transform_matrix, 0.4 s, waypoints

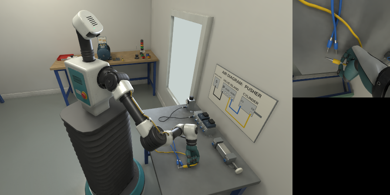R 118 -606 44, -84 -38 -40, 46 -10 -88, 0, tips 17 35 106, 19 54 108, 6 45 63, -10 43 56, -22 42 51. Base. Camera -447 -729 892, 66 51 -55, 61 -79 -1
matrix: -0.292 0.461 -0.838 0.118 0.921 -0.100 -0.376 -0.606 -0.257 -0.882 -0.396 0.044; gripper: 0.000; thumb: 0.017 0.035 0.106; index: 0.019 0.054 0.108; middle: 0.006 0.045 0.063; ring: -0.010 0.043 0.056; little: -0.022 0.042 0.051
base: 0.000 0.000 0.000

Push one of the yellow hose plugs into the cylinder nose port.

matrix: -0.269 0.471 -0.840 0.118 0.924 -0.120 -0.363 -0.606 -0.272 -0.874 -0.403 0.044; thumb: 0.019 0.041 0.103; index: 0.020 0.048 0.104; middle: 0.006 0.044 0.064; little: -0.021 0.041 0.051
